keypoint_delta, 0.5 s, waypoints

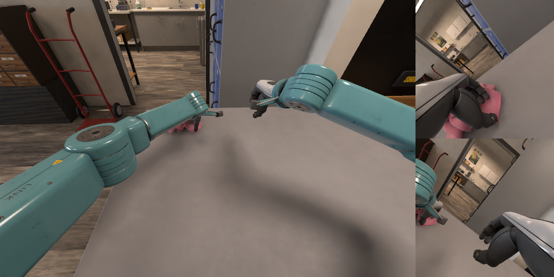R 151 284 443, -10 94 33, 0 -34 94, 25, tips 15 27 124, 21 67 126, 5 67 125. L -59 442 563, -3 99 14, 25 14 -96, 35, tips 15 -22 124, 22 -72 126, 4 -72 126. Base. Head 0 43. Camera 1283, 0 68 73, 100 0 0

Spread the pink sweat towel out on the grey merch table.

R500500500500498505500501496t500500500m500501500 L500503501501501495499500504t500500500i499500499m499500500
